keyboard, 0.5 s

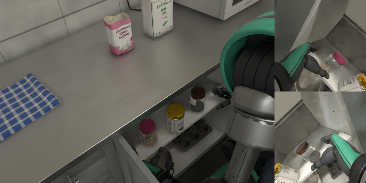R 301 873 834, -96 25 8, 8 0 100, 96, tips 15 -12 123, 21 106 124, 4 106 125, -13 107 122, -28 104 102. L -47 872 566, 4 25 97, 100 1 -4, 96, tips 15 12 123, 21 -106 124, 4 -106 125, -13 -107 122, -28 -104 102. Camera 944, -7 68 73, 99 10 0

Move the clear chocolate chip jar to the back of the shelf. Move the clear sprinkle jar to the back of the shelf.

R> a38 f1 w6 q1 L> d3 f1 w39 e1
